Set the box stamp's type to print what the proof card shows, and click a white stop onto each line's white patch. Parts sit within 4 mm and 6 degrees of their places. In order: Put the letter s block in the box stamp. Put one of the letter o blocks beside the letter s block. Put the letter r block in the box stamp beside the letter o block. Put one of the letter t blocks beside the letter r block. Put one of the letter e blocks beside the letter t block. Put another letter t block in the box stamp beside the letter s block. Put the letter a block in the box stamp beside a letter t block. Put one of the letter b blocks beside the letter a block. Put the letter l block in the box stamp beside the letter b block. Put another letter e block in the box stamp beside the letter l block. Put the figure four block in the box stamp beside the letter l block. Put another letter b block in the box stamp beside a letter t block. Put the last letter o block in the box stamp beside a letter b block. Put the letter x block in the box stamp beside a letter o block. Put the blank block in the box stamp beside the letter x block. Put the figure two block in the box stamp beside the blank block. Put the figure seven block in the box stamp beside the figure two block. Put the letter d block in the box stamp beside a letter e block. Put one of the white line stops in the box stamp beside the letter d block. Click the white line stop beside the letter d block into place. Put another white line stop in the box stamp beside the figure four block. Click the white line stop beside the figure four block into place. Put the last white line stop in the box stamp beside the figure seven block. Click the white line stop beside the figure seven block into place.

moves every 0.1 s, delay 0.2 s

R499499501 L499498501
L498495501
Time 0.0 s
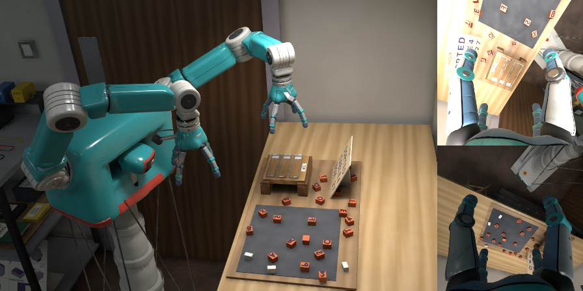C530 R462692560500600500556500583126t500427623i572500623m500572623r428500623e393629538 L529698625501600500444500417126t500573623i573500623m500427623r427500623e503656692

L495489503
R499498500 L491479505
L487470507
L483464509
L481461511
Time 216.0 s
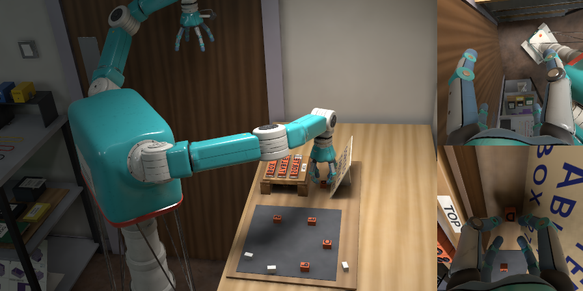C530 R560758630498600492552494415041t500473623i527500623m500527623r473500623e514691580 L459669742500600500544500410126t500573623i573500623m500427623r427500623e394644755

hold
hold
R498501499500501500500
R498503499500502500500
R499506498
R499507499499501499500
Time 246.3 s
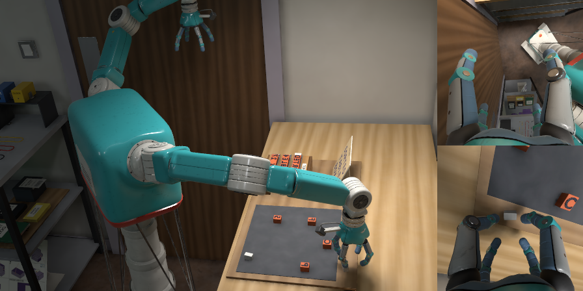C530 R562760532499600501565500576052t500468623i532500623m500532623r468500623e497678522 L458669742500600500544500410126t500573623i573500623m500427623r427500623e394644755

hold
hold
R499499501
hold
R500499500
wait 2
R499502499500501499500
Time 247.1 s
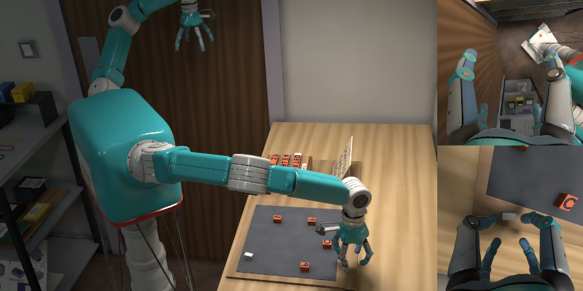C530 R562760533499600501565500576052t500468623i532500623m500532623r468500623e497678522 L458669742500600500544500410126t500573623i573500623m500427623r427500623e394644755

R499506499499501499500
R500509499499501499500
R500509499
R500507499
R500505500t500504500i496500500m500496500r504500500
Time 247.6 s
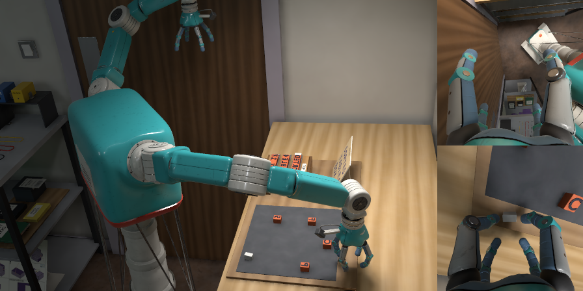C530 R562763533500600500566500575052t500468623i532500623m500533623r468500623e497679522 L458669742500600500544500410126t500573623i573500623m500427623r427500623e394644755

R499503500t500511500i489500500m500489500r511500500
Rt500504499i494500499m500495499r505500499
Rt500502500i497500500m500498500r502500500
Rt500501500i499500500m500496500r505500500
Rt500499500i500500501r504500500
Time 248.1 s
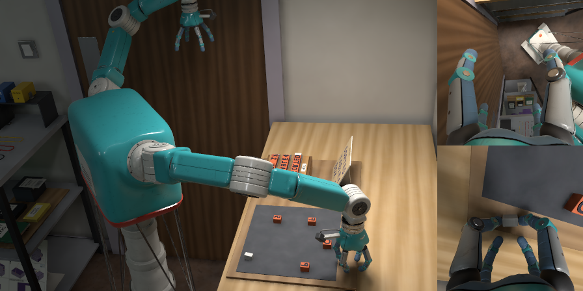C530 R563766532500600500566500575038t500474623i525500623m500526623r474500623e498680523 L458669742500600500544500410126t500573623i573500623m500427623r427500623e394644755

Rr504500500
Rt500503499i497500499m500499499
Rt500507499i491500497m500495498r506500498
Rt500510497i486500495m500490496r510500496
Rt500509497i486500495m500489496r511500495
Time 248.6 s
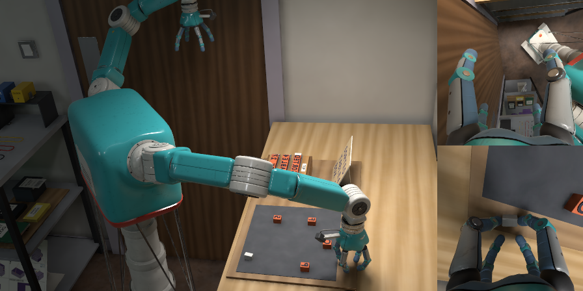C530 R562766532500600500566500575035t500474623i525500623m500522622r478500623e498680523 L458669742500600500544500410126t500573623i573500623m500427623r427500623e394644755

Rt500510496r509500496
Rr505500498
hold
hold
R500496500
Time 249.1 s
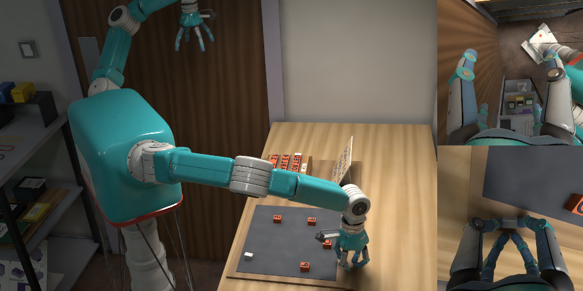C530 R562766532500600500566500575022t500477623i522500623m500512618r489500618e498680523 L458669742500600500544500410126t500573623i573500623m500427623r427500623e394644755

R500493500
R499489499
R498486501500499500500
R496484513500497500500
R493483527500494500500
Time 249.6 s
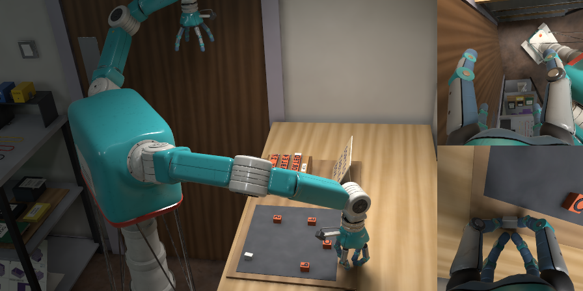C530 R563763532500600500566500575021t500477623i522500623m500511618r490500618e497679522 L459669742500600500544500410126t500573623i573500623m500427623r427500623e394644755

R489482540500491500500e501486506
R487481549500489501500
R485481558500486501500
R483482563500484500500
R482483565500482500500
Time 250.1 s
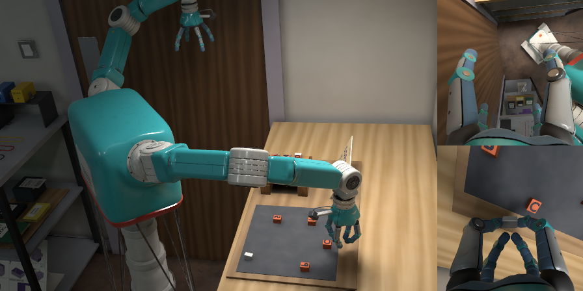C530 R559754549500600500556500583021t500477623i522500623m500511618r490500618e497673524 L458669742500600500544500410126t500573623i573500623m500427623r427500623e394644755

R482484566500481500500
R482486566500480500500
R482486567500479501500e514492539
R482487567500478501500e513492543
R482488567500478500500
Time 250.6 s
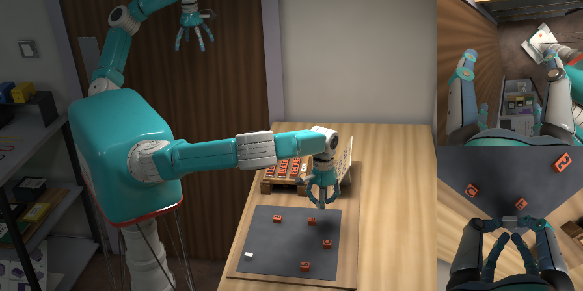C530 R551746585500600499524501597021t500477623i522500623m500511618r490500618e503668537 L458669742500600500544500410126t500573623i573500623m500427623r427500623e394644755

R482490567500478500500
R482491567500479500500
R483492568500480500500
R483494567500481500500
R483497563501483500500
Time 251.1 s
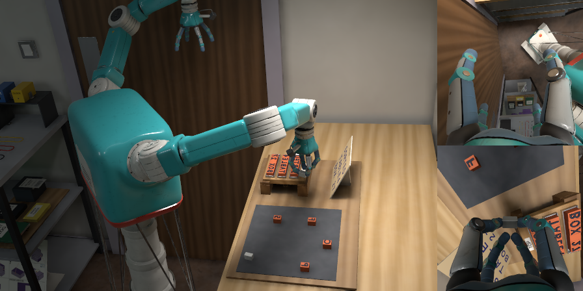C530 R542740627500600498479502598021t500477623i522500623m500511618r490500618e511667569 L459669742500600500544500410126t500573623i573500623m500427623r427500623e394644755

R484499559501484500500
R486502551501486500500
R489505542501489499500
R492507529501493499500
R495509517500496499500
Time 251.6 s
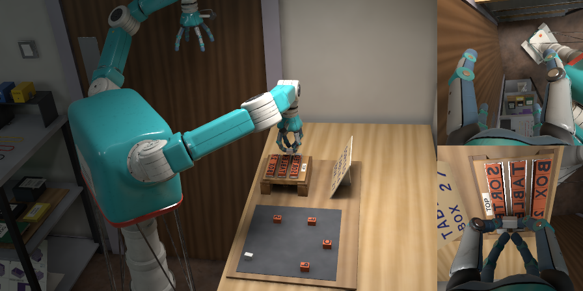C530 R536740657499600498453501588021t500477623i522500623m500511618r490500618e509672592 L458669742500600500544500410126t500573623i573500623m500427623r427500623e394644755

R498506507500498500500
hold
hold
hold
hold
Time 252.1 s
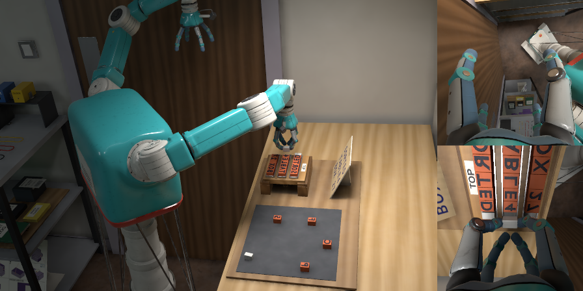C530 R534744666500600498446501584021t500477623i522500623m500511618r490500618e507676601 L459669742500600500544500410126t500573623i573500623m500427623r427500623e394644755

hold
hold
R499498499
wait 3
R499502499500500499500
R499506499
R499508499
R499509500
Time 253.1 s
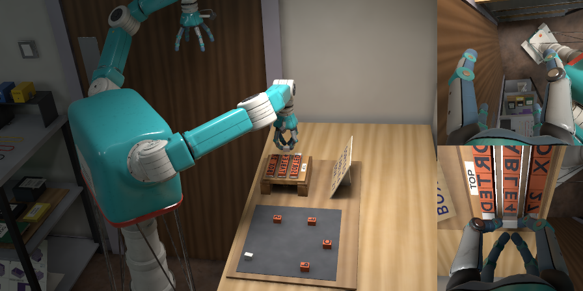C530 R534744666501600499446502584021t500477623i522500623m500511618r490500618e507676601 L459669742500600500544500410126t500573623i573500623m500427623r427500623e394644755

R499508500
R499506499
R499504499
R500502500
hold
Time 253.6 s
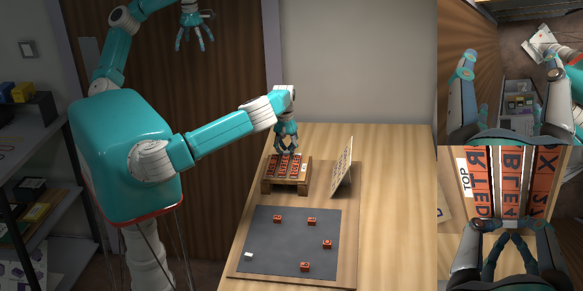C530 R534750666501600498446502584021t500477623i522500623m500511618r490500618e508679601 L459669742500600500544500410126t500573623i573500623m500427623r427500623e394644755

hold
R499498499
hold
Rt500507497i491500497
R499498500t500503499i497500499
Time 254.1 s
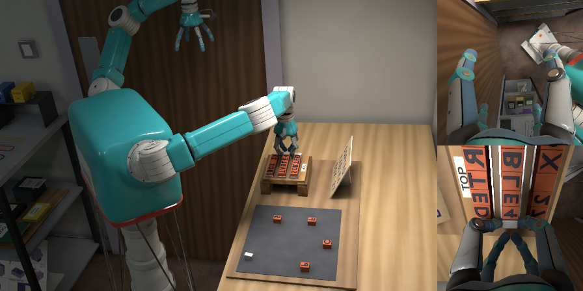C530 R534750666501600499446502584021t500477623i522500623m500511618r490500618e508679601 L459669742500600500544500410126t500573623i573500623m500427623r427500623e394644755

R500498501t500499500i501500500m500501500r499500500
Rt500498500i502500500m500502500r498500500
R499498500t500497500i503500500m500504501r496500501
R499496500t500496500i503500500m500505501r495500501
R499493500
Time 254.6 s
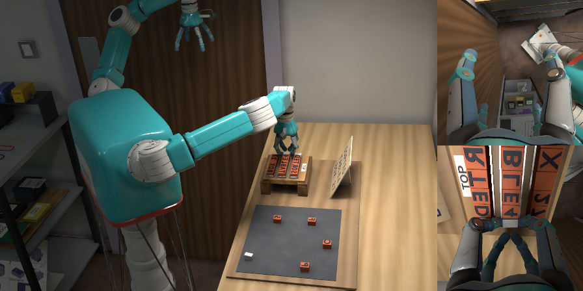C530 R534750666501600499446502584023t500475623i525500623m500512618r490500618e507679602 L458669742500600500544500410126t500573623i573500623m500427623r427500623e394644755

R499490500t500499500m500504501r496500501
R499488499m500508502r491500503
R499489499m500509503r490500503
R499492499t500504501i495500500m500503504r496500504
R499494497501500500500t500505500
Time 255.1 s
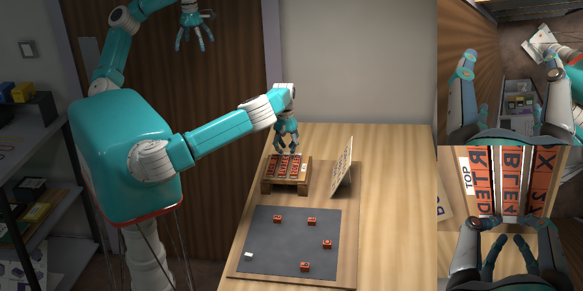C530 R534746666501600499446502584034t500472623i527500623m500520620r482500620e507677601 L459669742500600500544500410126t500573623i573500623m500427623r427500623e394644755

R498496495501501500500t500505500i494500500m500498501
R498498493501502501500t500502499i497500499
R498500492t500505498i493500497m500493497r507500497
R498501493t500503500i498500500m500499500r501500500
R498502495500501500500t500502500i496500499m500496499r504500499
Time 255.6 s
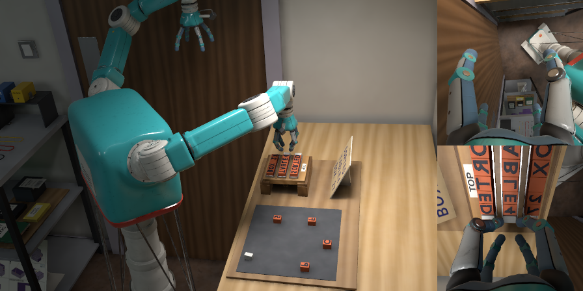C530 R534744665500600500447500585031t500477623i522500623m500522623r479500623e508676599 L459669742500600500544500410126t500573623i573500623m500427623r427500623e394644755

R499501497t500504498i493500497m500493497r507500497
Rt500500501i501500501m500501501r498500501
hold
hold
hold
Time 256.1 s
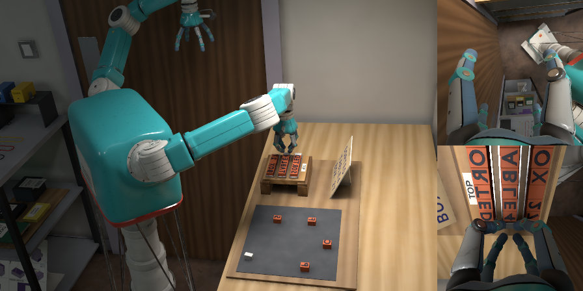C530 R533746663500600500448500586020t500482622i516500621m500515621r485500621e509675596 L459669742500600500544500410126t500573623i573500623m500427623r427500623e394644755

Rr499500500
Rm500501500
hold
Rt500505500i496500500m500495500r504500500
Rt500506500i495500500r505500500
R500499500t500506500i494500500m500495500r505500500
R500500500t500506500i494500500m500494500r505500500
R499501500t500506500i494500500m500494500r505500500
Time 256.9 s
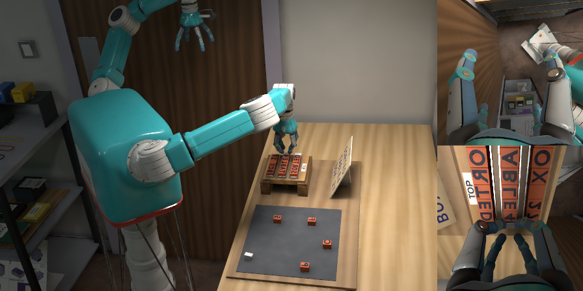C530 R533746663500600500448500586021t500483624i518500623m500517623r482500623e509676596 L459669742500600500544500410126t500573623i573500623m500427623r427500623e394644755

R499501499t500506500i494500500m500494500r505500500
R499501499t500506500i494500500m500494500r506500500
R500503499t500506499i494500499m500494499r506500499
R499506500t500505499i494500499m500494499r506500499
R499509500t500504499i494500499m500494499r506500499
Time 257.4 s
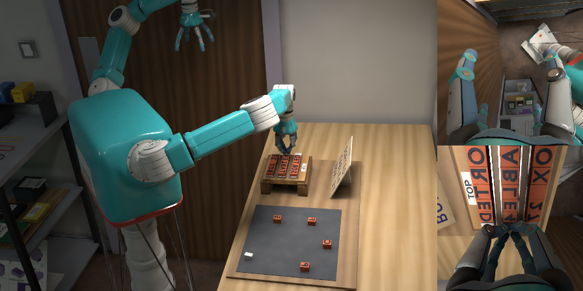C530 R533747663500600500448500586005t500492624i510500624m500510624r489500624e509676596 L459669742500600500544500410126t500573623i573500623m500427623r427500623e394644755

R499514499r506500499
R499517499t500505498i493500497m500494497r506500497
R500517499t500509495i488500493m500488493r512500493
R500518499t500512493i483500490m500484490r516500490
hold
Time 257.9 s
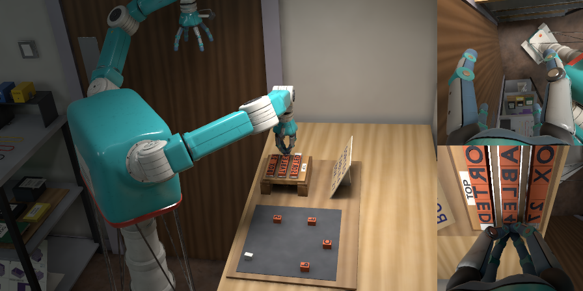C530 R533747663501600501449500586000t500494624i508500624m500507624r492500624e509677597 L458668741500600500544500410126t500573623i573500623m500427623r427500623e394644755

R499518500i484500491
R499518500
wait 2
R501498500
R500495500
R499489500501500500500
R496483496i485500491r514500492
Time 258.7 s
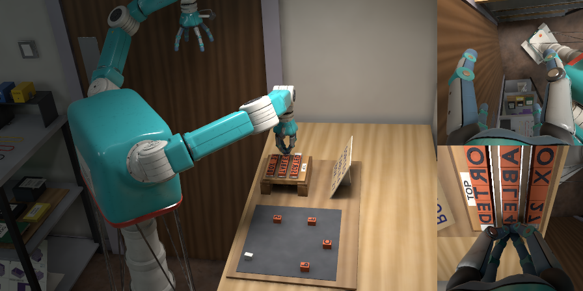C530 R534747663500600500448500586000t500495624i507500624m500506623r493500623e509677597 L459669742500600500544500410126t500573623i573500623m500427623r427500623e394644755

R493481484t500502497i494500495m500495495r505500495
R489485470500501500500t500485500i512500499m500513499r488500499
R485491454500502501500t500475500i524500500m500525500r477500500
R481495444500503501500t500476500i524500500m500525501r477500501
R478500437500503501500t500484500
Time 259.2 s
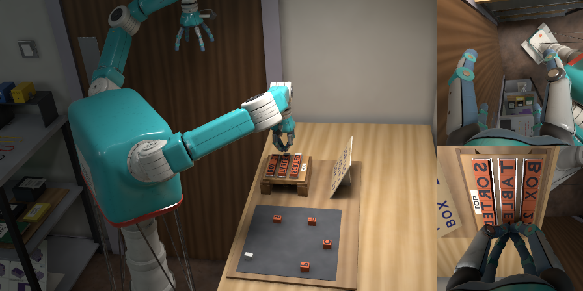C530 R530740654500600501449500586008t500488623i511500622m500510622r489500622e510670588 L459669742500600500544500410126t500573623i573500623m500427623r427500623e394644755

R477504434499503502500r491500500
R477508433499503502500
R477510433499504502500
R477511433498504503500
R478512433498504503500
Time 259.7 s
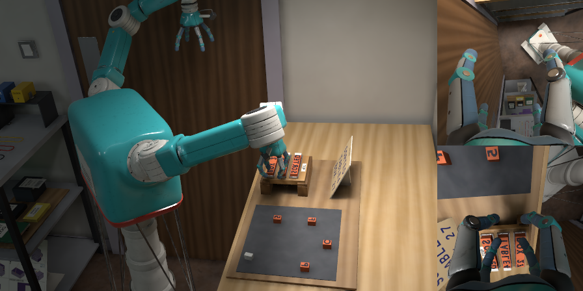C530 R516744616498600500456499590051t500467624i532500623m500532623r468500623e507664548 L459669742500600500544500410126t500573623i573500623m500427623r427500623e394644755

R479514434499503503500
R479515434499503504500
R479515434498504504500
R480516436498504503500
R482515442499503502500
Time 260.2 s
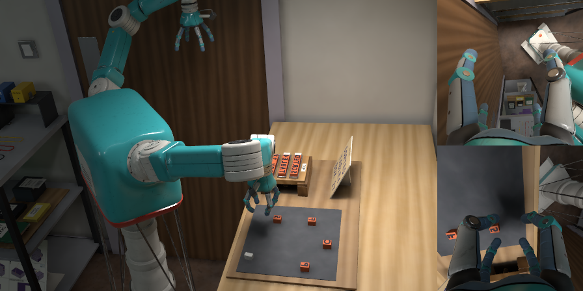C530 R503752579492600499462498593052t500467624i532500623m500532623r468500623e489669517 L458669741500600500544500410126t500573623i573500623m500427623r427500623e394644755

R484513449499502502500
R488510462499501502500
R492507476499501501500
R496503489
R499501496
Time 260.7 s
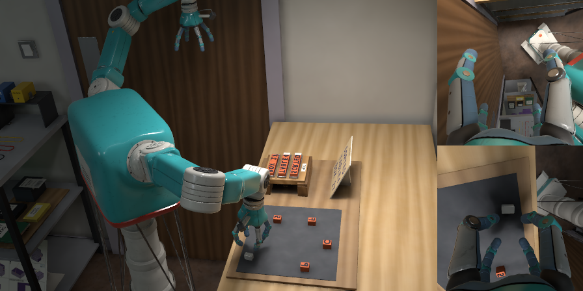C530 R495759556489599498466498594052t500467624i532500623m500532623r468500623e468672501 L458669741500600500544500410126t500573623i573500623m500427623r427500623e394644755

hold
hold
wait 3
R500499501
hold
hold
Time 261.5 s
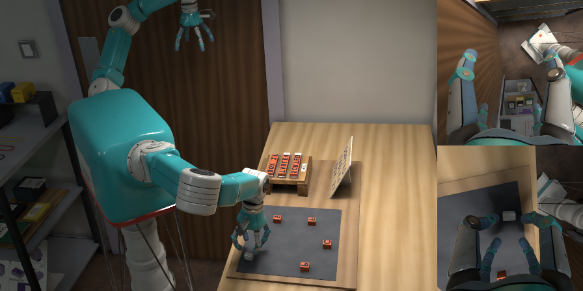C530 R494760555489599497466499594052t500467624i532500623m500532623r468500623e468672501 L458669741500600500544500410126t500573623i573500623m500427623r427500623e394644755

hold
R499502500
R499506500
R499509500
R499509500
R499507499
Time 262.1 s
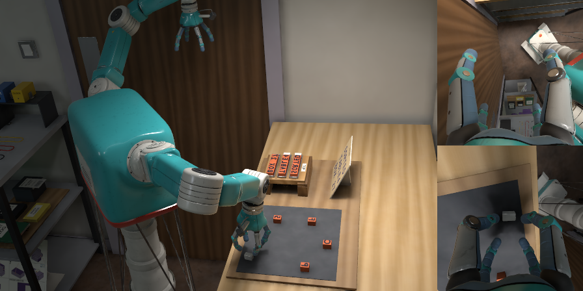C530 R494762555489599497466498594052t500467624i532500623m500532623r468500623e470672502 L458669742500600500544500410126t500573623i573500623m500427623r427500623e394644755

R500505500t500505500i497500500m500495500r504500500
R500503500t500511500i489500500m500489500r511500500
Rt500505499i495500499m500494499r505500499
Rt500503500i498500500m500497500r502500500
Rt500501500i500500501m500498500r503500500
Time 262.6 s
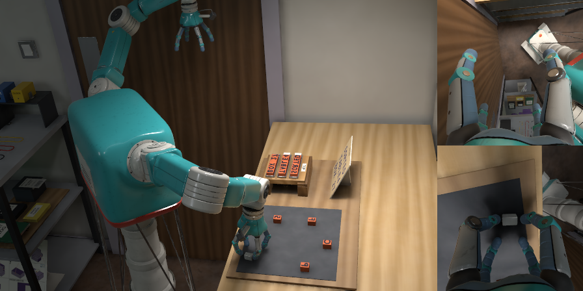C530 R494765555489599497466499594039t500474624i528500623m500527623r473500623e472673503 L458669742500600500544500410126t500573623i573500623m500427623r427500623e394644755

Rt500506499i495500499m500494499r506500499
Rt500509497i489500497m500489496r511500497
Rt500510496i486500495m500487495r513500495
hold
Rt500509496i486500495m500493497
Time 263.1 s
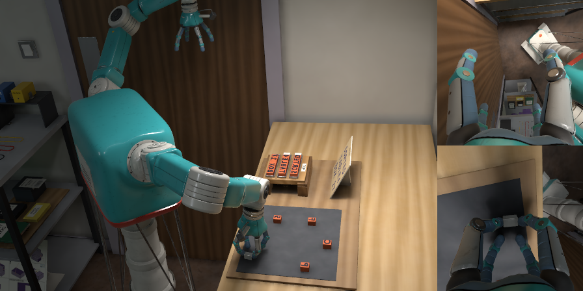C530 R494765555489599497466499594030t500478623i525500623m500520622r479500622e472673503 L458669742500600500544500410126t500573623i573500623m500427623r427500623e394644755

Rt500509497i487500495m500497499
Rr501500500
hold
hold
R500497500
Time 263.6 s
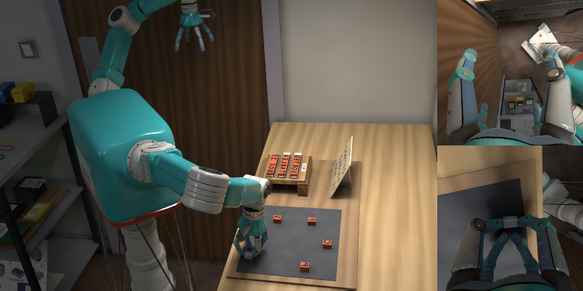C530 R494765555489599497466499594018t500479623i524500623m500510618r488500618e472673503 L458669742500600500544500410126t500573623i573500623m500427623r427500623e394644755

R500494500500500499500t500507497i489500496m500502501r499500501
R500490500r498500501
R500486501t500506497i490500496m500503501
R502484512i490500497m500502501r498500501
R505483524500499501500
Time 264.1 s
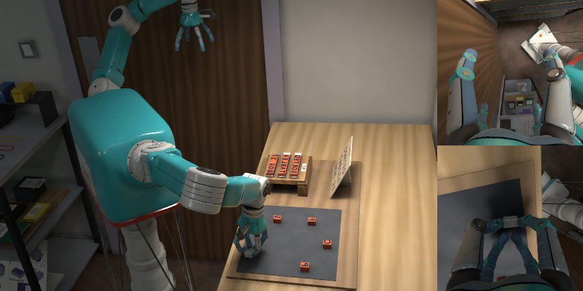C530 R495762555489599497466499594020t500479623i524500623m500512619r488500619e469672502 L458669742500600500544500410126t500573623i573500623m500427623r427500623e394644755

R509482537t500508497i488500496m500498500r501500500
R512482546499499501500i487500495m500497499r502500499e541490532
R512482554499498501500t500508497i486500495e546487545
R514481560499497500500i487500495e545486553
R514482563t500507497i488501496m500501500r499500500e540489558
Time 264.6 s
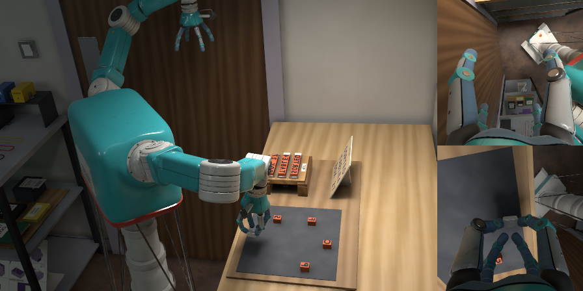C530 R499754570488599497465499594020t500479623i524500623m500512619r487500619e482670510 L458669741500600500544500410126t500573623i573500623m500427623r427500623e394644755

R514483565500498500500i489501496e534491561
R515485567500497500500t500506498i490501496m500502501r498500501e528493563
R515486567500497501500m500502501
R515488567499497500500t500507497i489501496m500501500
R515489567499497500500
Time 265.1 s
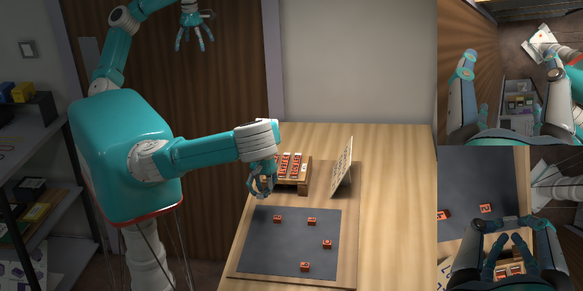C530 R509745609488599495460500592020t500478623i524500623m500512619r487500619e507664549 L458669742500600500544500410126t500573623i573500623m500427623r427500623e394644755

R514490568500498500500
R514492567500498500500
R514495563500498499500i488501496m500499500r501500499
R513498558501498499500t500508497r502500499
R511502549501498499500i488501495
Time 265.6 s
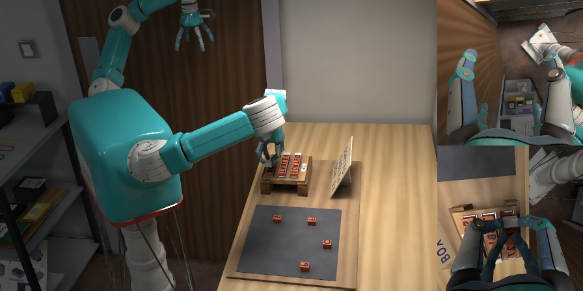C530 R518740642486599492456501590020t500479623i524500623m500512619r486500620e511667578 L458669742500600500544500410126t500573623i573500623m500427623r427500623e394644755

R510505540i487501495
R507507528501499499500t500507497i488501495
R504509516i489501496r499500500
R502506506i489501496m500501500
Rr498500501
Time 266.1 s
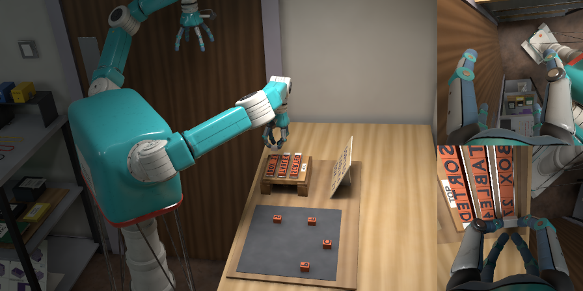C530 R524742667487599492453501588020t500479623i524500623m500512619r488500619e506676604 L459669742500600500544500410126t500573623i573500623m500427623r427500623e394644755

Rt500506498i490501497
Rt500507497i489501496
Ri488501496m500499500r501500500
hold
Ri489501495m500500501
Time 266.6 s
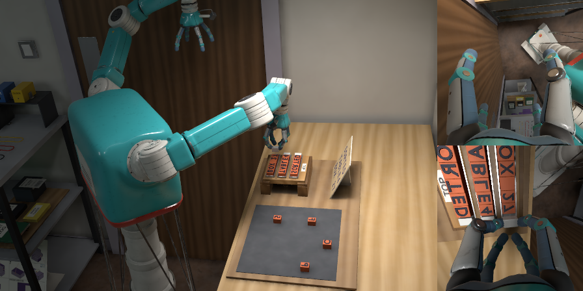C530 R525744668488599493453501588020t500479623i524500623m500512619r486500619e505678606 L458669742500600500544500410126t500573623i573500623m500427623r427500623e394644755

Ri489501496m500501500
Ri490501496r499500500
Rt500506497i490501496m500501500r498500500
R499500500t500506498i490501497
R499503500t500507497i488501496m500499500r501500500
R499507501t500508497i487501495m500498499r502500499
